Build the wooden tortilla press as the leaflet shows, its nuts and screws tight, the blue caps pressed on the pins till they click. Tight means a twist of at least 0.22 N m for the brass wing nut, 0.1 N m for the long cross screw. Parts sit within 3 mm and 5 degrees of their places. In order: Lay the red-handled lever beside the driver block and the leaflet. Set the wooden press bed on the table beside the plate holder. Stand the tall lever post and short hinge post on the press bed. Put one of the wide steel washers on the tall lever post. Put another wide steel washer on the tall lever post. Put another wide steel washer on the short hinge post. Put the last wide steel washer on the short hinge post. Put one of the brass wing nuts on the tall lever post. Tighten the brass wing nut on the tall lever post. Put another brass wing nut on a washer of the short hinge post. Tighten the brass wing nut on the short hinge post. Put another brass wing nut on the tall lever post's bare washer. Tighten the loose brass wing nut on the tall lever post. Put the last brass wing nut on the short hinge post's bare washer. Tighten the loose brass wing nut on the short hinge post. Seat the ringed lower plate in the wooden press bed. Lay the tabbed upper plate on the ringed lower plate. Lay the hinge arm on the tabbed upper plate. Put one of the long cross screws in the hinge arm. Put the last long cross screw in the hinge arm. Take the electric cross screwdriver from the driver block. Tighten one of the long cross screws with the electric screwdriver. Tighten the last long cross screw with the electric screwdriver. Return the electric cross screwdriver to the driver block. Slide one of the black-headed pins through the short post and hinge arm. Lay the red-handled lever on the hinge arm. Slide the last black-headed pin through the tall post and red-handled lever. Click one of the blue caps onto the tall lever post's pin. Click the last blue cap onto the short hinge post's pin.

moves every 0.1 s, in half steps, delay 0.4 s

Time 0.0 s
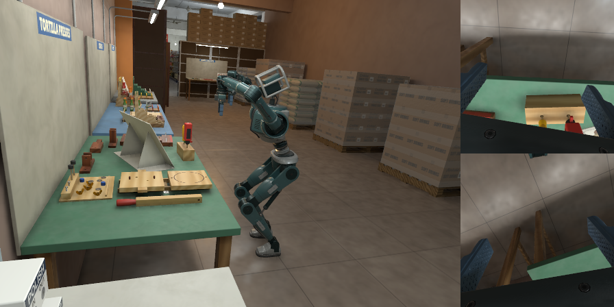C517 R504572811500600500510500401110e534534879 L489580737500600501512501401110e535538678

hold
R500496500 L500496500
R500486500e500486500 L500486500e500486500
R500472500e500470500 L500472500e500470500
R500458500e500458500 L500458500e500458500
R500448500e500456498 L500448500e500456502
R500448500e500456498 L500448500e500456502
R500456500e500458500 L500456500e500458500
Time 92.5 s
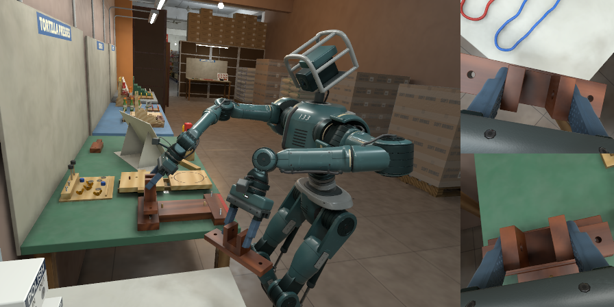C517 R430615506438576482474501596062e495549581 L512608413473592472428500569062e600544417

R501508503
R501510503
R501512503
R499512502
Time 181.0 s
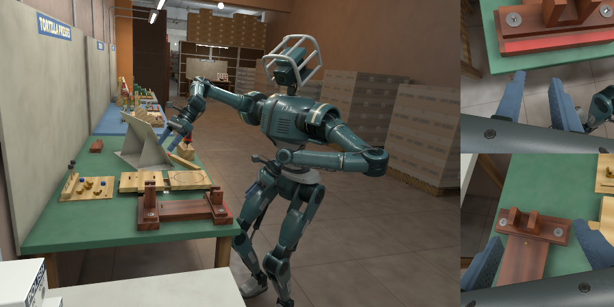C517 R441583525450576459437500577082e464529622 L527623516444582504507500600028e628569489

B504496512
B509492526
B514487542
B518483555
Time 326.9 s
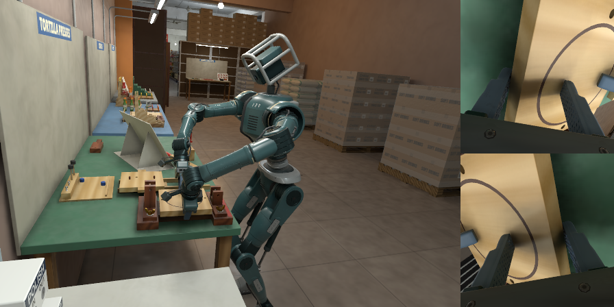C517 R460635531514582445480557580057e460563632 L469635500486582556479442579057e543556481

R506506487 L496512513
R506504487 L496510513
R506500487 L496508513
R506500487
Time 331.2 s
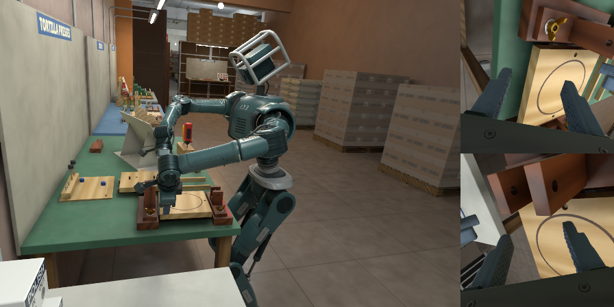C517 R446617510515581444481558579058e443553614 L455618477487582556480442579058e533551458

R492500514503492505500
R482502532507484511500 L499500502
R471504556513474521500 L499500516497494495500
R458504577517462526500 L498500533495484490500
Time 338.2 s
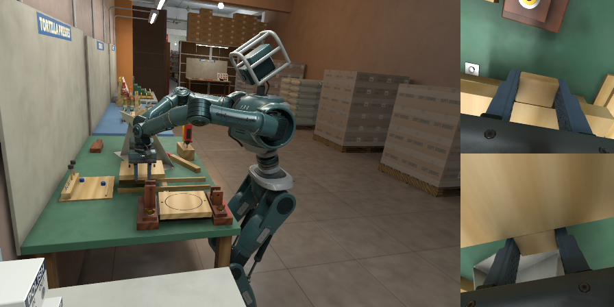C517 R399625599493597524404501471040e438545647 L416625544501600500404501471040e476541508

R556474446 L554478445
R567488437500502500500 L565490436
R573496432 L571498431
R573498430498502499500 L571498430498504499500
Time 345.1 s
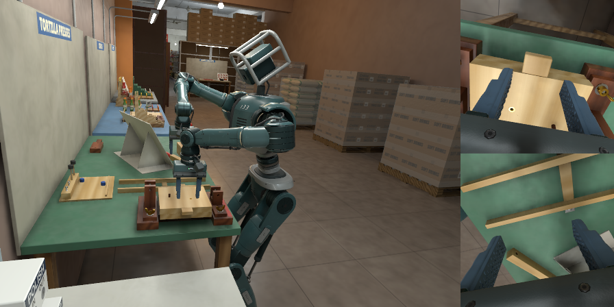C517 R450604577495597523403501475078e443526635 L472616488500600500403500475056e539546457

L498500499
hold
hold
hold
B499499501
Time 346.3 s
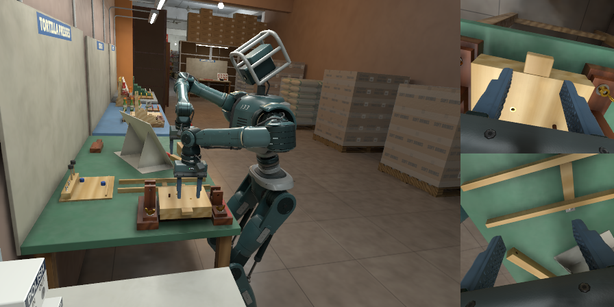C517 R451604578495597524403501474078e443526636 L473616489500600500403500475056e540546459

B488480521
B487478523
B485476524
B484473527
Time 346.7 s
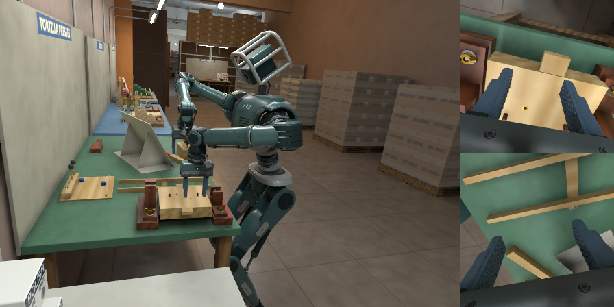C517 R453604580494597523404501471078e443526638 L478616492500600500404500471056e547546465

R499500502 B483472528
B483470530
B482468532
B480466534
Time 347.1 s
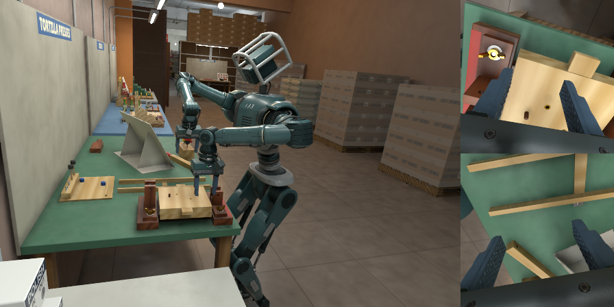C517 R456604585492597523407501464078e443526642 L488616499500600500406500465056e558546476

B479465535
B479464536
B478462538
B478461540
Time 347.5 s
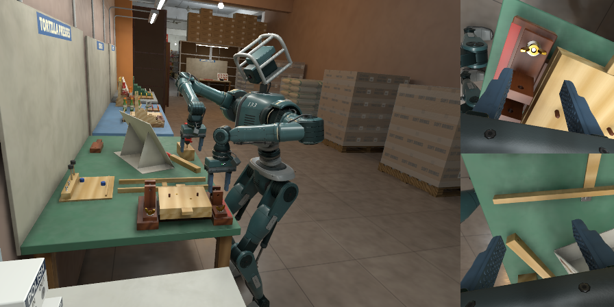C517 R461604592490597522410501456078e442526647 L500616509500600500410500456056e572546492

B478461540
B477460541
B476460541
B476459541
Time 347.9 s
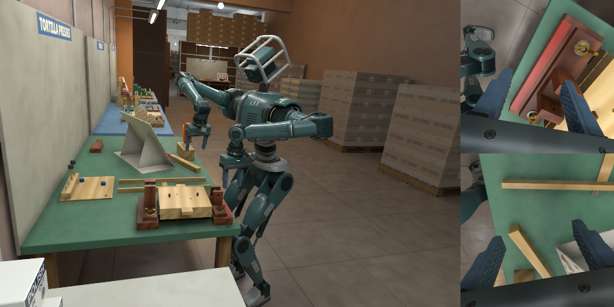C517 R465604600488597521416501446078e440526654 L513616522500600500415500447056e586546514

B476458542
B476458542
B476459542
B476458542
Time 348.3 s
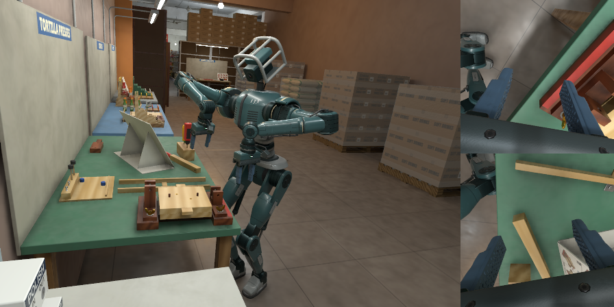C517 R469604610485597519423501437078e438526660 L526616538500600500422500437056e600546539

B477459541
B477460540
B477461539
B477461539
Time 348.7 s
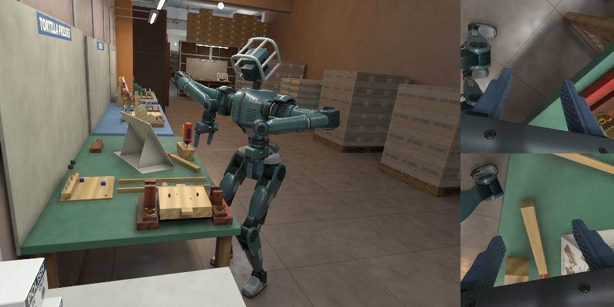C517 R472604621483597517431501427078e435526666 L537616557500600500431500428056e610546567

B478461539
B479463537
B479464537
B480466535
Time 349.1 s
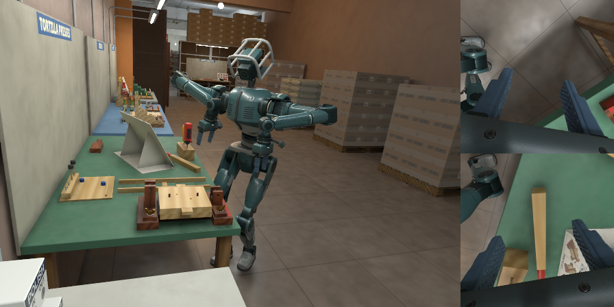C517 R473604632481597515441501420078e430526672 L546616576500600500440500420056e617546595

B481467533
B482469531
B482470530
B483472528
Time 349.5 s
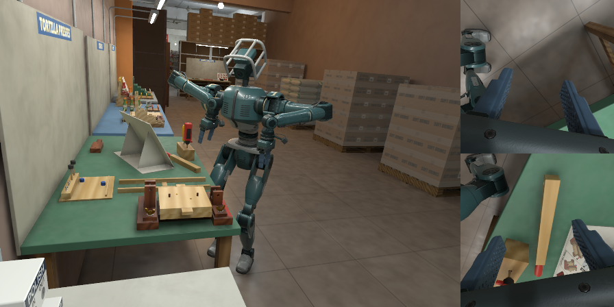C517 R473604642479597513450501413078e426526677 L551616595500600500450500414056e620546621

B485474526
B486477524
B487480522
B488481520
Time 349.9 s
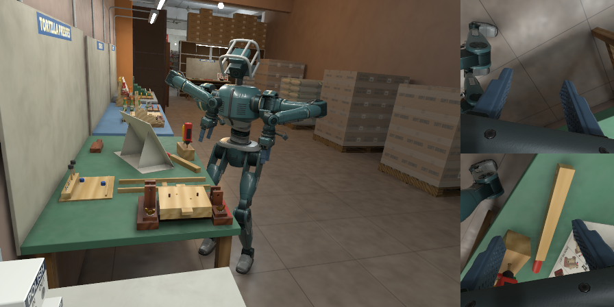C517 R472604650478597511459501409078e422526681 L554616611500600500458500409056e620546644

B490483517
B492486514
B493488512
B494491509
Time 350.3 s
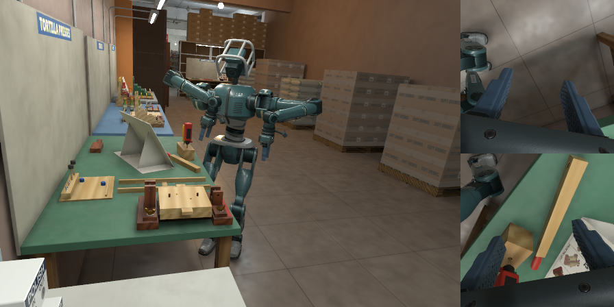C517 R471604656478597509465501406078e419526684 L556616623500600500465500406056e619546661

B496493507
B498496505
B499498502
hold
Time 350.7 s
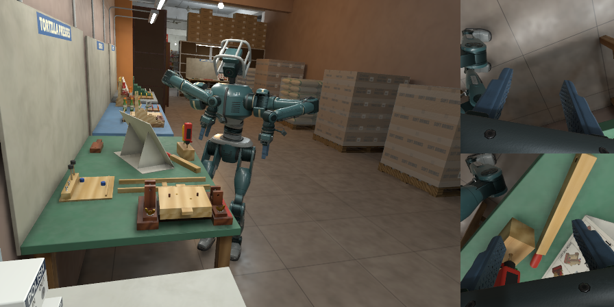C517 R470604660477597508470501405078e416526685 L556616631500600500469500405056e618546671

hold
hold
hold
R500506500e500506500 L500506500e500506500
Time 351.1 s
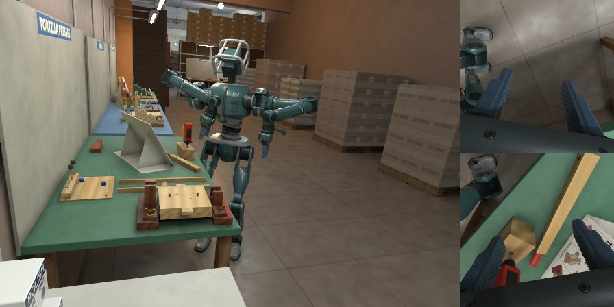C517 R469604661477597508471501404078e416526685 L556616633500600500471500404056e617546675

R500518500e500518500 L500518500e500518500
R500534500e500534500 L500534500e500534500
R500546500e500544500 L500546500e500544500
R500554500e501550498 L500554500e499548498
R500550500e501548498 L500550500e499546498
R500546500e500544500 L500546500e500544500
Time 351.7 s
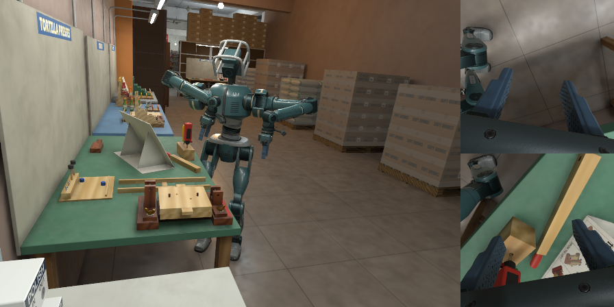C517 R469606661477597508471501404078e416528685 L556618633500600500471500404056e617548675

R500542500e500542500 L500542500e500542500
R500542500e500542500 L500542500e500542500
R500540500e500542500 L500542500e500542500
R500540500e500542500 L500540500e500542500
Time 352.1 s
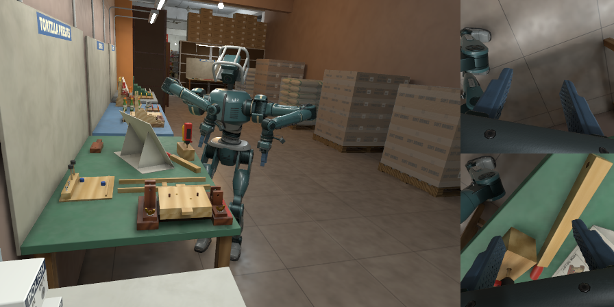C517 R469616661477597508471501404078e416538685 L556629633500600500471500404056e617558674

R500540500e500540500 L500540500e500540500
R500540500e500540500 L500540500e500540500
R500538500e500538500 L500538500e500538500
R500532500e499536502 L500530500e501536502
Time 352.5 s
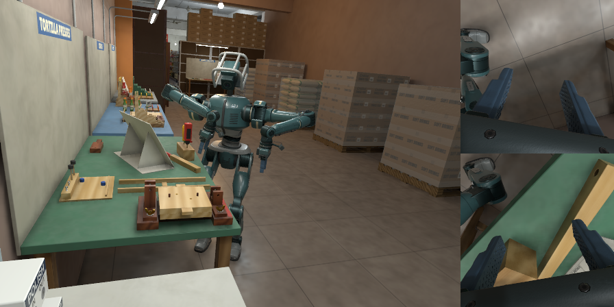C517 R469626661477597508471501404078e416547685 L556638633500600500471500404056e617567674

R500520500e499526502 L500518500e501528502
hold
hold
R500500500
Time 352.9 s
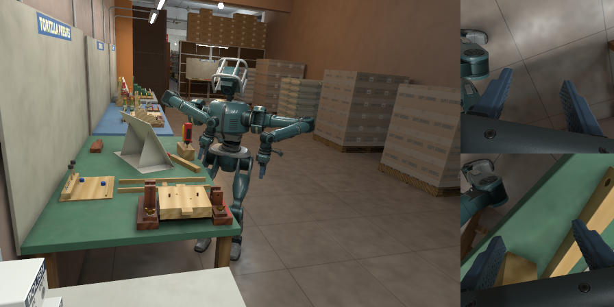C517 R469634661477597508471501404078e416556685 L556646633500600500471500404056e617575674

hold
hold
E493500
E471500
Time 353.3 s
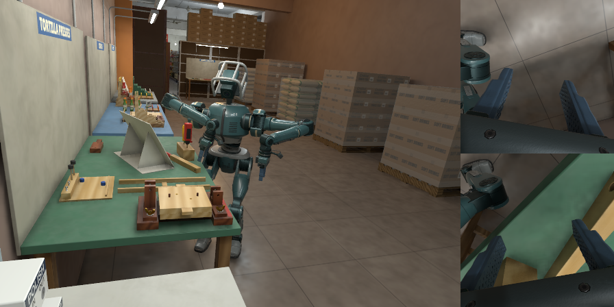C517 R469636661477597508471501404078e416559685 L556648633500600500470500404056e617579675

E439500
E406500
E382500
E374500
E384500
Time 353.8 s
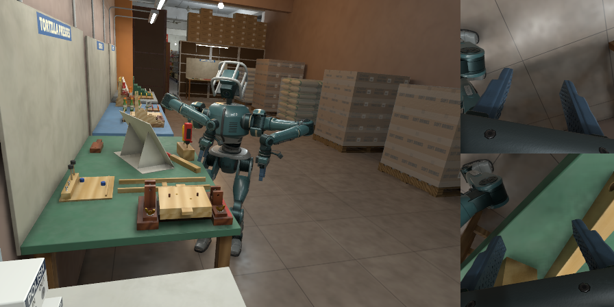C517 R469636661477597508471501404078e416559685 L556649633500600500471500404056e617579675

E409500
E445500
hold
hold
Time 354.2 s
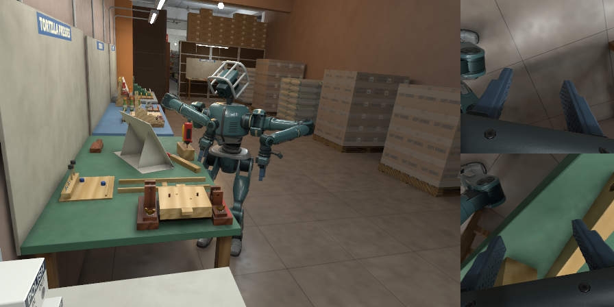C517 R469636661477597508471501404078e416559685 L556649633500600500471500404056e617579675

hold
hold
hold
hold
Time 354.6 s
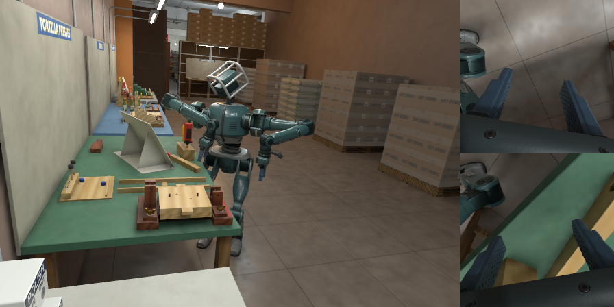C517 R469636661477597508471501404078e416559685 L556649633500600500471500404056e617579675

R500498500
R500490500e500490500 L500490500e500490500
R500474500e500474500 L500474500e500474500
R500460500e500460500 L500458500e500460500
R500448500e499452502 L500448500e502454501
R500446500e499450502 L500446500e501452503
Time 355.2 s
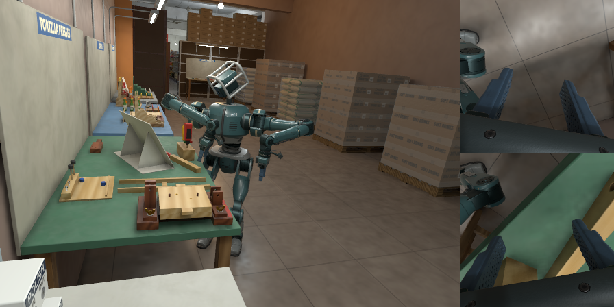C517 R469636661477597508471501404078e416559685 L556648633500600500471500404056e617579675

R500448500e499452502 L502450501e502452501
R500454500e500454500 L502456501e500454500
R500458500e500456500 L500458500e500456500
R500466500e501460498 L498464499e498458499
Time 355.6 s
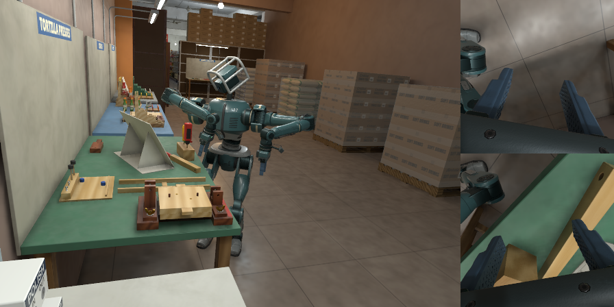C517 R469627661477597508471501404078e415552686 L556639633500600500471500404056e618572675

R500480500e502472497 L500478500e499468497
hold
R500500500
hold
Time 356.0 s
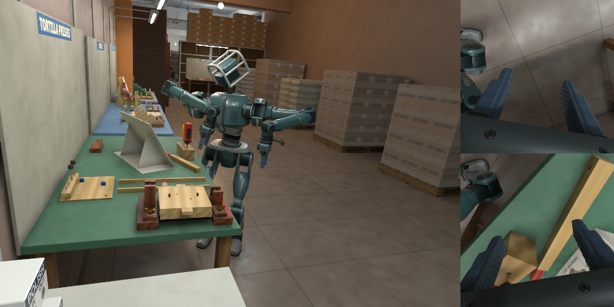C517 R469617661477597508471501404078e415541686 L556629633500600500471500404056e618562675

hold
hold
R495484497
R487466495498502499500
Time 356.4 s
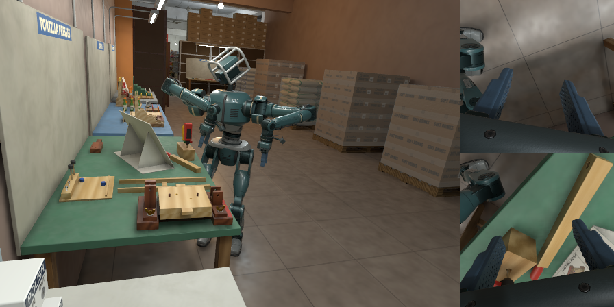C517 R469616661477597508471501404078e416538685 L557628633500600500471500404056e617558675

R477442492497504501500
R469422489497506501500
R464406486498508499500
R462400485498508499500
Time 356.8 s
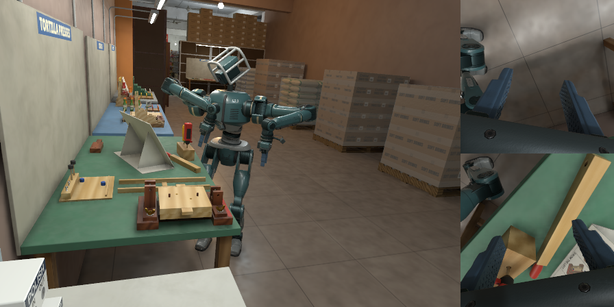C517 R468613661477597508471501404078e415537686 L557627633500600500471500404056e617558675

R461398484497508501500
R461402484496508502500e488462537
R453412485497508501500e486468536
R443428484496510500500
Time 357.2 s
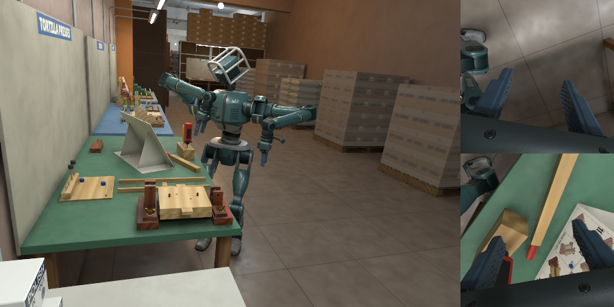C517 R461596658478597507466499406078e410531692 L557627633500600500471500404056e617558675

R424452480494514499500
R411474479493516501500
R399490479493518501500
R395498482493518501500
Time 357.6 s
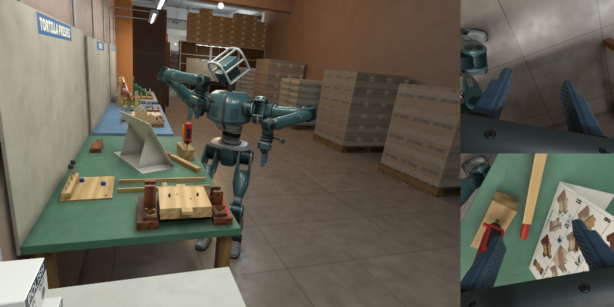C517 R452576655478597506460497408078e406524699 L557627633500600500471500404056e618558675

R392502487493518501500e455514539
R394500493493518501500e458514541
R393498499494518499500e460518542
R391500502494518499500e462520543
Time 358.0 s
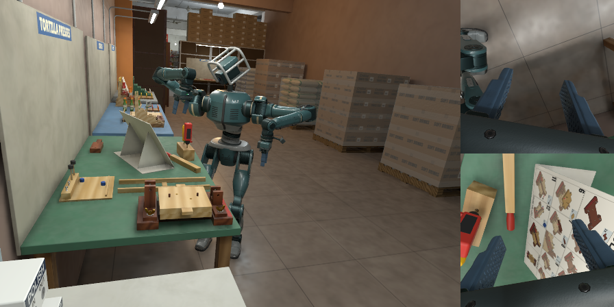C517 R432570651479598503449492414078e398525707 L557627633500600500471500404056e618558675

R392502508493518501500
R392500512493516501500
R392500517494516499500
R393500522494516499500
